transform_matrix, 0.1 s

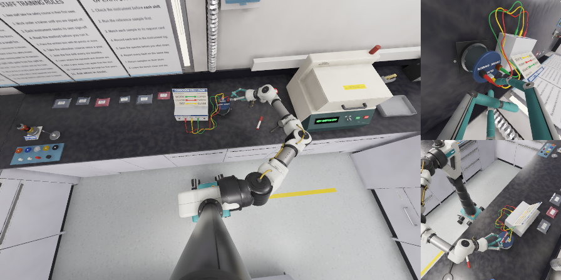R 711 -295 185, 44 62 -64, 37 52 76, 47, tips 0 54 155, 15 9 199, -16 9 199. Base. Camera 35 -19 1109, 35 -5 -93, -16 -99 0
matrix: -0.816 0.373 0.442 0.711 0.578 0.525 0.625 -0.295 0.001 0.765 -0.644 0.185; gripper: 0.047; thumb: 0.000 0.054 0.155; index: 0.015 0.009 0.199; middle: -0.016 0.009 0.199
base: 0.000 0.000 0.000

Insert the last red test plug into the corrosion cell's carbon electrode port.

matrix: -0.817 0.373 0.440 0.673 0.576 0.525 0.626 -0.331 0.003 0.765 -0.644 0.208; thumb: 0.000 0.054 0.154; index: 0.016 0.009 0.199
